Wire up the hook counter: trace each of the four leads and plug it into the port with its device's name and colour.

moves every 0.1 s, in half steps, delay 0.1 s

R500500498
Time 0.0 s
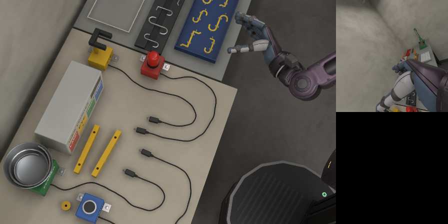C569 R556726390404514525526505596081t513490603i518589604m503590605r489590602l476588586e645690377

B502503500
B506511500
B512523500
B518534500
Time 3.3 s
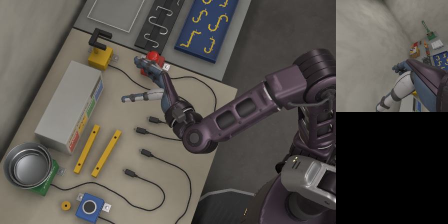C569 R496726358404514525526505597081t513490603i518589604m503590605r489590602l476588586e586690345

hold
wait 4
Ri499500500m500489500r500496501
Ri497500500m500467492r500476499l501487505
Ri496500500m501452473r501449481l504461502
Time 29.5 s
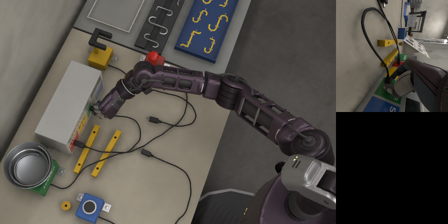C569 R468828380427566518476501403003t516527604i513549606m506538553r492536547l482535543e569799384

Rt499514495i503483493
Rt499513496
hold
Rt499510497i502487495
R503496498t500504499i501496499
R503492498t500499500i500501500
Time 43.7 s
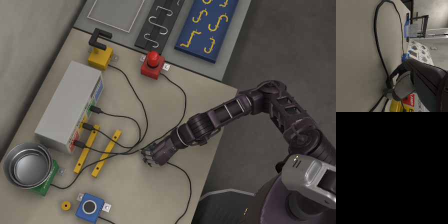C569 R509837348438574528459500409018t513518604i513561605m506536562r492534555l482533550e602813388

Rt500504500i500496500
hold
hold
Rt500503500i500496500
hold
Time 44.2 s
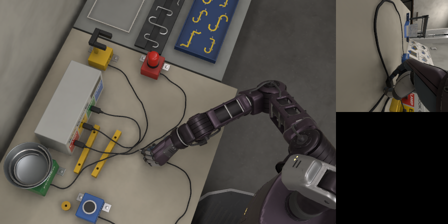C569 R509837348438573528459500409013t513522604i513557605m506536562r492534555l482533550e602813388

Rt500503500i500496500
Rt500503500i500496500
Ri500496500
Rt500503500i500496500
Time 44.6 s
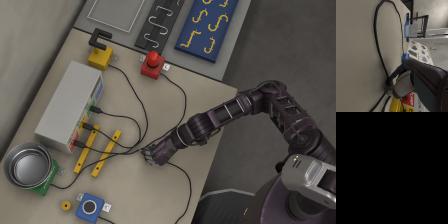C569 R509837348438573528459500409008t513525604i513553605m506536562r492534555l482533550e602813388

Rt500503500i501495500
Rt500503500
Ri500496499
Rt501507498i501492497m500500498r500500498l500500498
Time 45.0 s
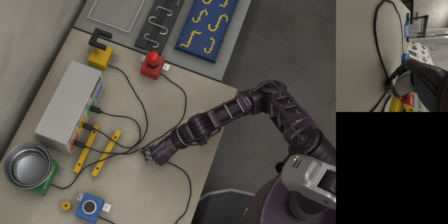C569 R509836348438573528459500409005t513526605i513551606m506536562r492534555l482533550e602813388

Rt501508498i501492497m500500497
Ri501493498r500500497
Rt500505499i500496499m500500497l500500498
Ri501496499r500500498
Ri501495499m500500498
Rr499501499l500501499
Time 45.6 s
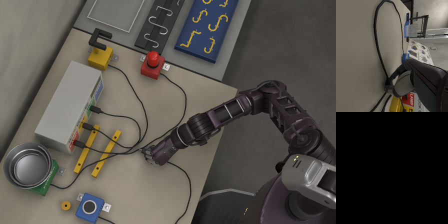C569 R509837348438573528459500409005t513526605i513550605m506537558r492533552l482533547e602813388

R506498495
R518492491
R526476488
R526454488
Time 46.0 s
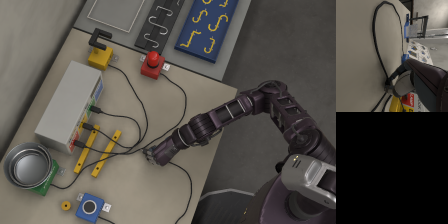C569 R511836347438573528459500409005t513526605i513550606m506537557r491534551l482534546e603813388

R508442507
R477442540500498500500e482454533
R453456568500496500500
R442472583500494500500
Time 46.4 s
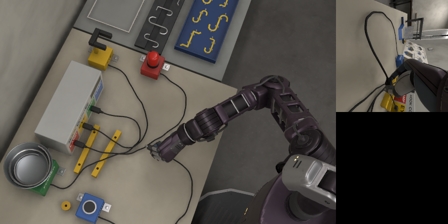C569 R512825350438573528459500409005t513526605i513550606m506537557r491534551l482534546e602808391

R440486590
R438494594501496502500
R438498591501496502500t501506498
R441502584500496500500t502507498i501493498r500501499l501500499
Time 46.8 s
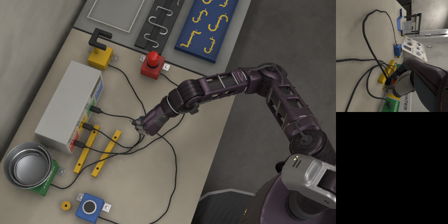C569 R500822369437573526462500407005t513526605i513550606m506537557r491534551l482534546e597800396

R443504578500496500500t502508498i501492497m500500499r500501498
R450508567t501508498i501491497m500500498l500500498
R455516554t500509498i501491497r500501498
R461526534t500510497m500500498r500501498
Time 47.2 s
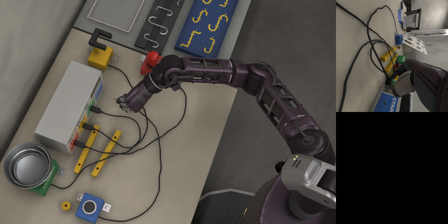C569 R488823385436573523465499406004t514526604i513549605m506537556r491535550l482534545e587797395

R466526518m500500498l500501499
R470516510l500501499
R479506506t500508498i501492497m500501499r500500499
R491502502t500505499i501495498r500499500
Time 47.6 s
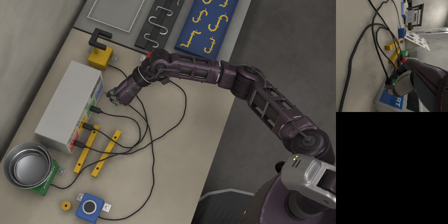C569 R480828391436573524465500406004t513527604i513550606m506537554r491536548l481535544e579797391

Rt500504499m500500502r500499501l501499501
Ri501495499r500499502l501499502
Rm500499503r500500502
hold
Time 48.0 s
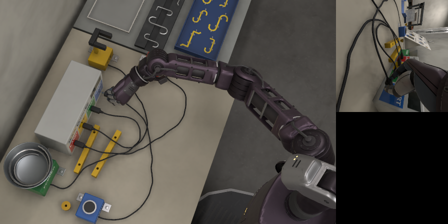C569 R479828392436573524465500406005t513526604i513550605m506537555r492535549l482534544e578797391

hold
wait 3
R502498496
hold
hold
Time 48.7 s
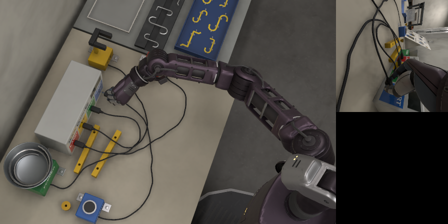C569 R479828391436573524465500406005t513526604i513550606m506536557r492535550l482534545e578797391

hold
R494496499500500497500
R491496502498500494500
R488496501
R488496501499496498500
